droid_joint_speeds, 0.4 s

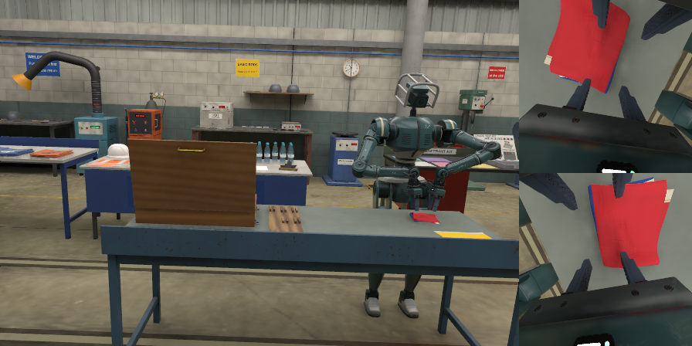R joints 42 29 -76 112 49 -86 -14, 328 -47 44, 1 13 -99, 100 0 1, 52. L joints 80 26 -118 112 64 -56 5, 335 51 45, 3 -15 -99, -100 0 -3, 52. Torso joints 484. Base. Camera 2493 -960 663, -98 0 -20, 0 100 3

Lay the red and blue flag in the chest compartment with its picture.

[-0.12, 0.00, -0.11, -0.09, -0.31, 0.20, 0.01, 0.52, -0.18, -0.07, -0.06, -0.12, -0.36, 0.04, 0.18, 0.53, 0.000, 0.000, 0.000, 0.000]
